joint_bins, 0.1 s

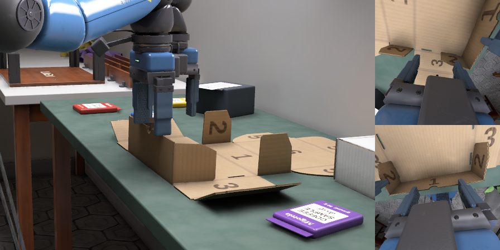R joints -35 -1 104 0 -102 35, 364 -17 84, 1 0 -100, 1 -100 0, 94. L joints -17 5 95 0 -101 -73, 445 105 78, -1 1 -100, -100 0 1, 80. Torso joints 754. Base. Camera 10 -995 300, 39 90 -21, 92 -39 2

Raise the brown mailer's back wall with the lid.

128 128 128 128 128 128 255 129 134 126 128 124 127 218 128 128 128 128
